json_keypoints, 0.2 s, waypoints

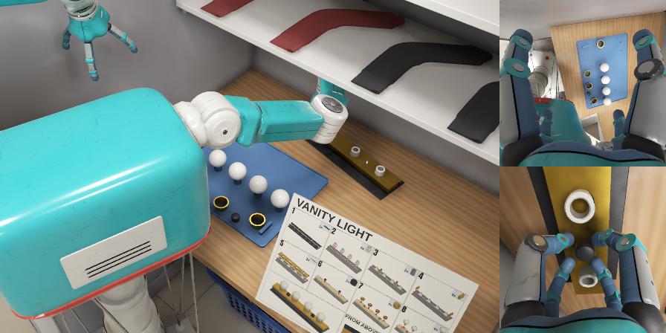R 219 -764 53, -1 -1 -100, 68 74 -1, 32, tips 0 -23 123, 23 0 123, 0 23 123, -23 0 123. L 272 -140 510, 32 -19 -93, 78 -50 37, 126, tips 0 73 123, 73 0 123, 0 -73 123, -73 0 123. Base. Camera -698 70 1157, 58 -36 -73, -51 -86 2
{"right": {"points": [220.1, -762.3, 173.2, 201.7, -782.8, 53.6, 236.9, -744.5, 52.9], "thumb": [0.0, -22.8, 123.3], "index": [22.7, 0.0, 122.9], "middle": [0.0, 22.6, 122.7], "ring": [-22.9, 0.0, 123.1]}, "left": {"points": [233.7, -117.7, 621.9, 329.2, -176.8, 537.5, 215.1, -103.4, 483.4], "thumb": [0.0, 72.7, 123.1], "index": [72.8, 0.0, 123.1], "middle": [0.0, -72.8, 123.1], "ring": [-72.8, 0.0, 123.1]}, "base": [0.0, 0.0, 0.000]}

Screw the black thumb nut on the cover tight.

{"right": {"points": [221.3, -759.7, 171.0, 205.1, -776.2, 51.3, 235.7, -745.8, 50.8], "thumb": [0.0, -17.8, 123.3], "index": [17.7, 0.0, 123.0], "middle": [0.0, 18.6, 122.7], "ring": [-18.0, 0.0, 123.1]}, "left": {"points": [234.0, -117.7, 621.9, 329.4, -176.8, 537.4, 215.3, -103.4, 483.4]}}
